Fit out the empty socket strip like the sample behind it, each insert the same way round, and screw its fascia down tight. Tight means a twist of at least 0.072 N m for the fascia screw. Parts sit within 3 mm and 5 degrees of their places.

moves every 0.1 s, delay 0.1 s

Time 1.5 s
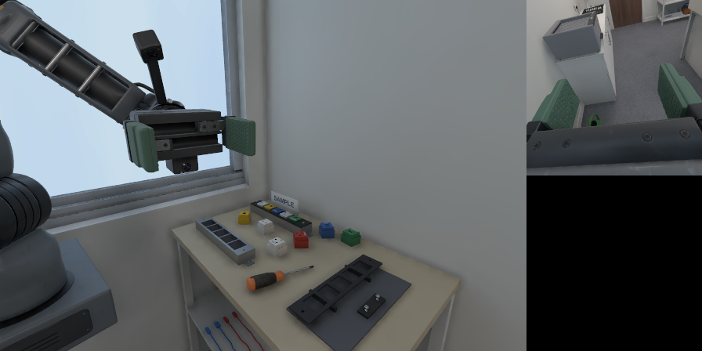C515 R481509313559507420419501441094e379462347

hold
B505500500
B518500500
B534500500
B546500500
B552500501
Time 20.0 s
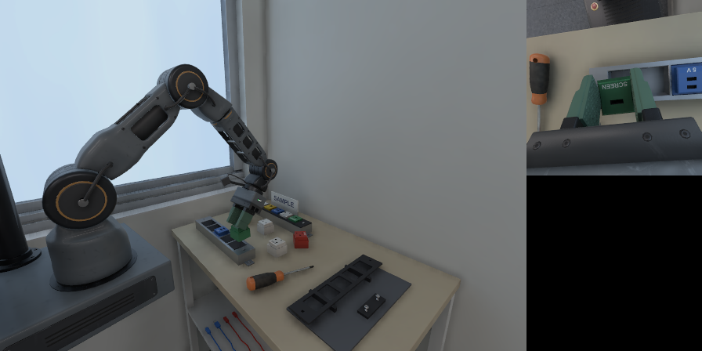C515 R470587424451577459437501577037e448489406

R498504500499502502500
R500502500
R500501500500500500500
hold
hold
R499502499
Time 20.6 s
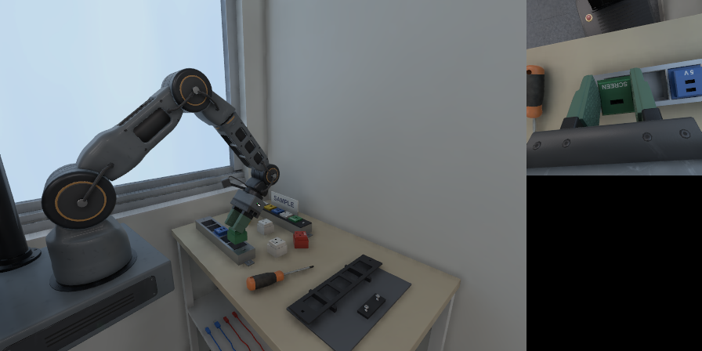C515 R470588423449576460438500579037e449490406

R498504498
R498507498
R499508499
R500510500
R500512500
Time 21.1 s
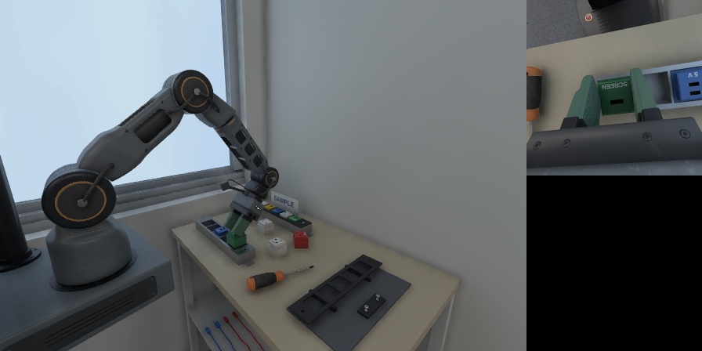C515 R469591423449576459438500579037e450491407

R500514500
R500515500
R500513500
R500510500
R500504500
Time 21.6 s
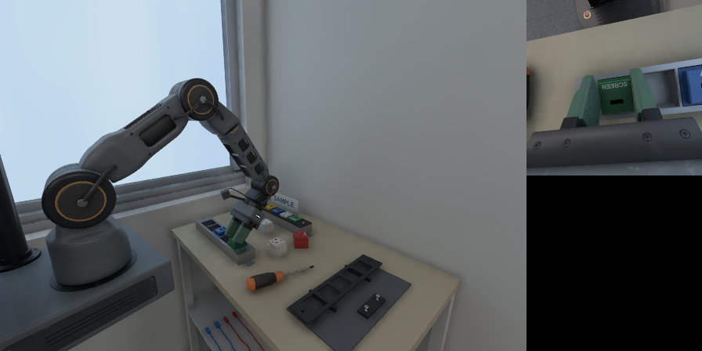C515 R469598423449576459438500579037e452495409

R500499500
hold
hold
R500499500
hold
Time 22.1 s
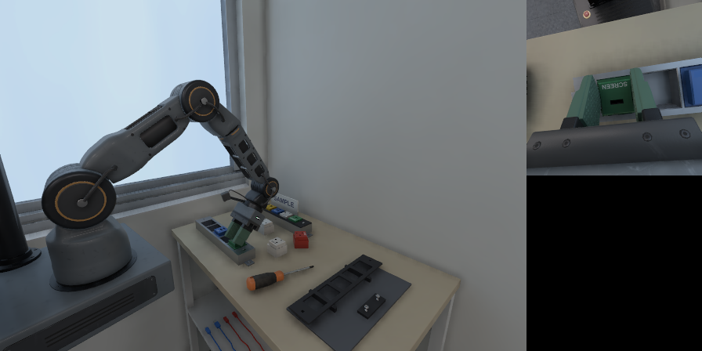C515 R469599423449576459438500579037e453496409

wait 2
R500499500500500500535
hold
R500499500
R500498500
hold
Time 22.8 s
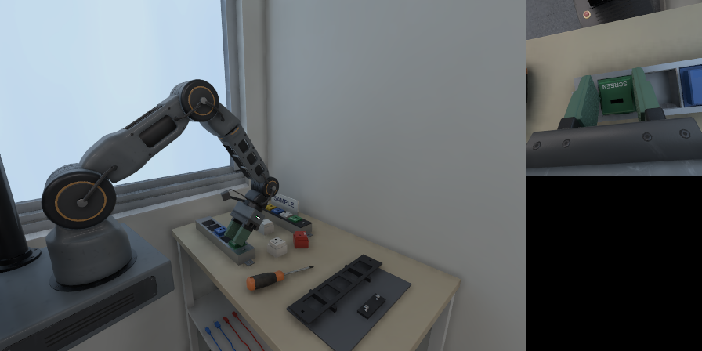C515 R469598423449576459438500579050e452495409

R501497501500499500500
R505491505500493500500
R509485510500486500500
R514487515500478500500
R517492518500473500500
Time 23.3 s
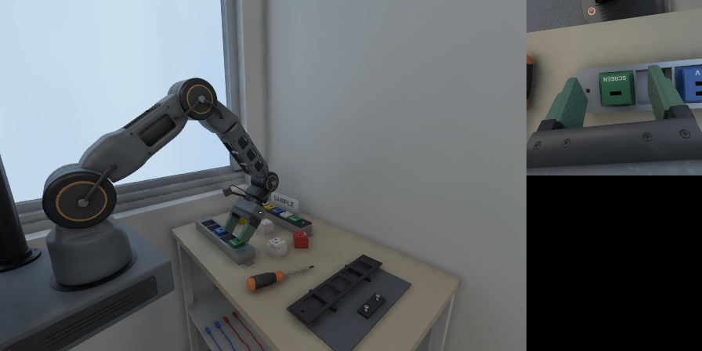C515 R472593426455576453428500569072e450495412

R519496520500471500500
R519497521501471500500
R519499522501471500500
R520500523500470500500
R519500523500471500500
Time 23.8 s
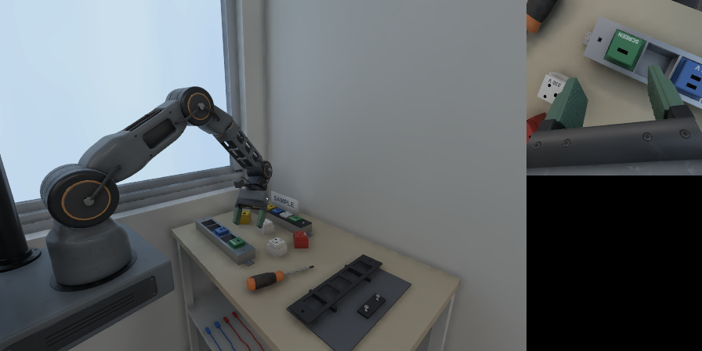C515 R482591437485576437402500522072e446500420

R519500523501471499500
R518501523501471500500
R518502524501471500500
R518503525500471500500
R517504524500472500500
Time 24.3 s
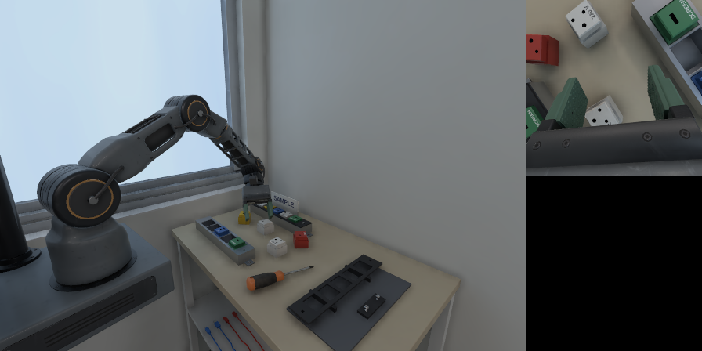C515 R491592450520577439405500468072e442504426

R514507520501477500500
R510507515501483500500
R505505509500490500500
R502502503
hold
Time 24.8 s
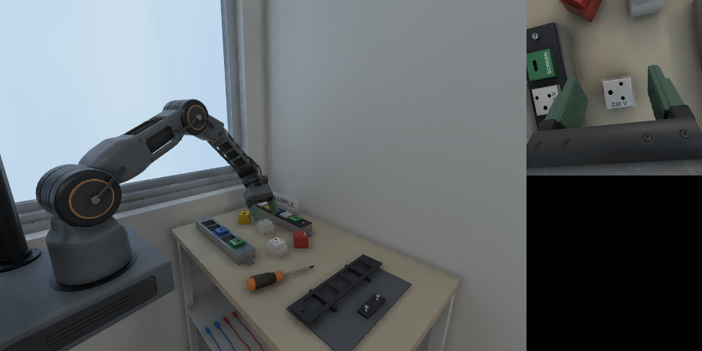C515 R496595459538577449420499440072e441506428

hold
hold
hold
R499506499501501500460
R499511498501502500460
R499513498500502500460
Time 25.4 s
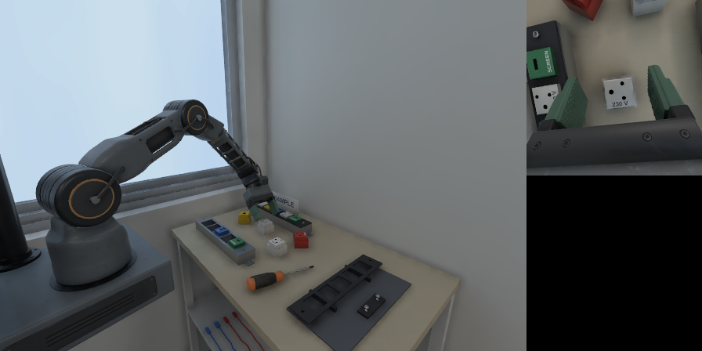C515 R496596459538577449420500440072e441506428

R500510499
R499506499500500500460
R500502500500500500460
R500500500500500500460
R500500500500500500460
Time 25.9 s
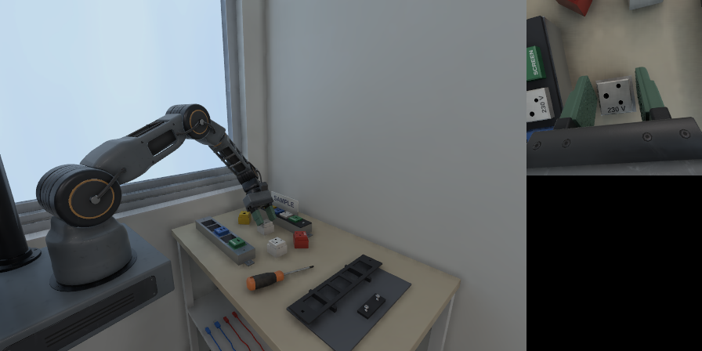C515 R496600458537577448419500442038e442509429

R500499500500500500490
R499497500500500500490
R496486501500497500490
R492474502500492500500
R483473505500484500500
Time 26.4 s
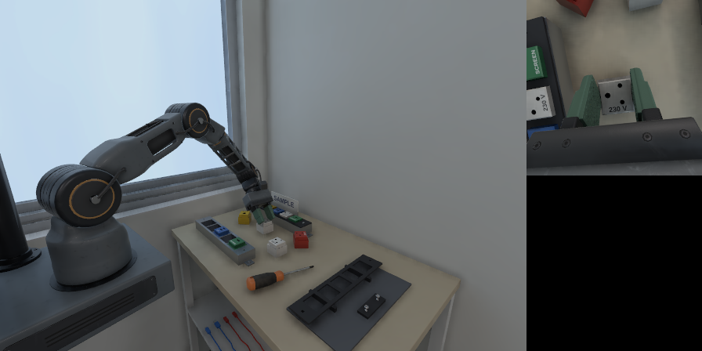C515 R495596458539577450421500439037e439503427

R474479507500476500500
R469485509500472500500
R468489508500472500500
R468493507500473500500
R468495507500472500500
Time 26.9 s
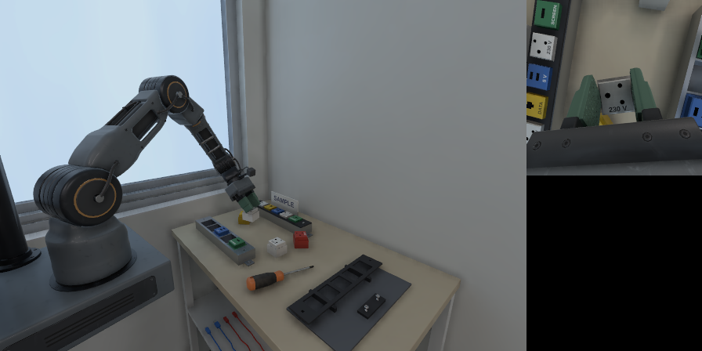C515 R481587462558577472456500410037e426487421

R468496507500472501500
R468497506500472501500
R468498506500472500500
R468498505500472500500
R468500504500472501500
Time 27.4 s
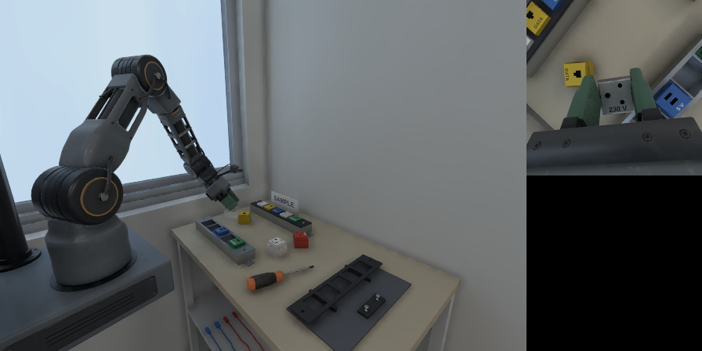C515 R463585465564577505507500400037e416478414

R468501503500472501500
R468502503500473500500
R470503503500474500500
R476504502500479500500
R483504501500486500500
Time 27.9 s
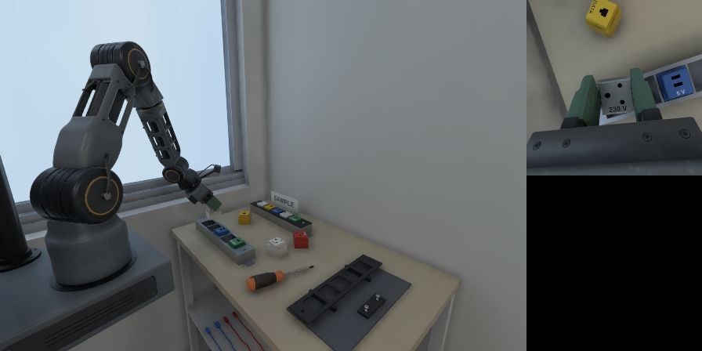C515 R446586466554577534554500416037e411473409

R491504501500493500500
R498503501
R501502500
R501500500500500500500
hold
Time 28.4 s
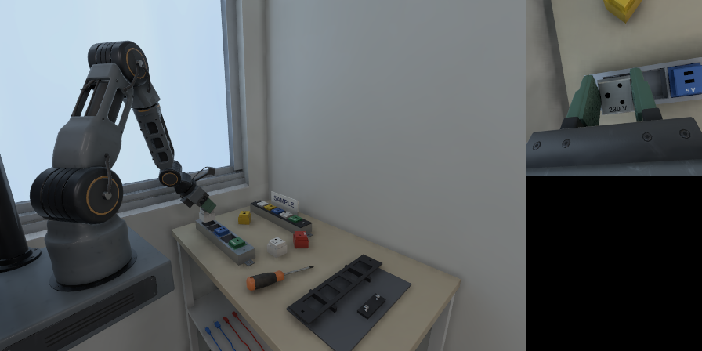C515 R443588466551577539562500421037e410474410

hold
R502503501
R502506502
R502508501
R501509500
R500510500
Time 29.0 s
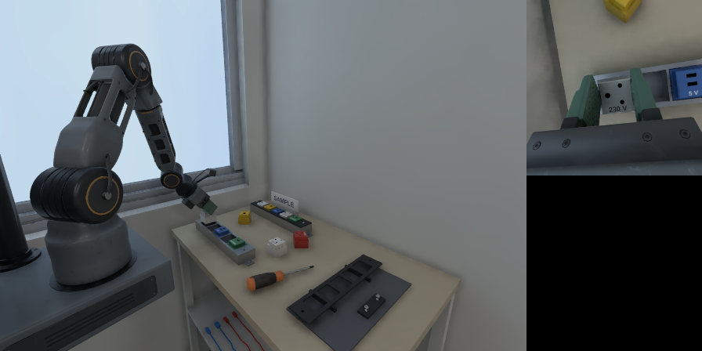C515 R444590467551577539561500421037e411476413

R500512500
R500514500
R500515500
R500513500
R500510500
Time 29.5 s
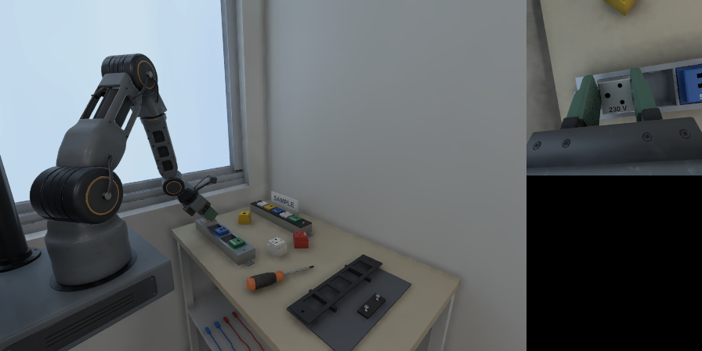C515 R444597467551577539561500421037e413479418

R500504500
R500498500
R500498500
hold
hold
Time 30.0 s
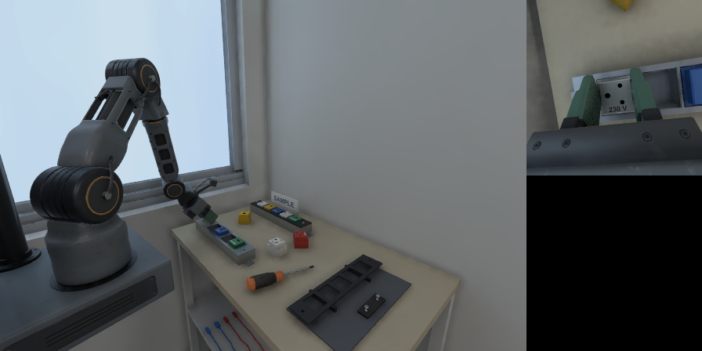C515 R444599467551577539562500421037e413481419

hold
R500499500500500500535
hold
R500498500
hold
R500498500
R501497500
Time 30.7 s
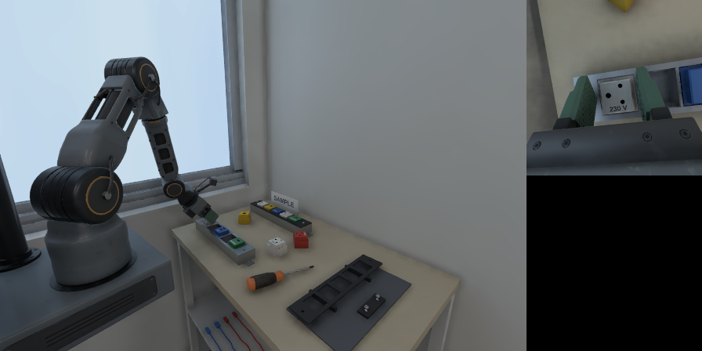C515 R444598467551577539562500421052e413480419

R504491502500503501500
R510485504500507501500
R517486509499511501500
R523492511499515501500
R527496513499518502500
